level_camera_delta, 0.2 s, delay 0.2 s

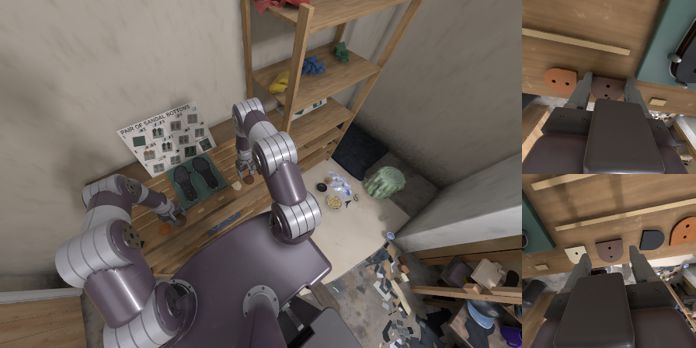R -74 835 500, 0 100 0, 82 0 57, 71. L -416 883 258, 0 100 0, 82 0 57, 59. Base. Camera 910, 1 86 50, 100 -1 0

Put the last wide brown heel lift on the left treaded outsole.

R500500500500500500500 L515464515500500500490 B500500500
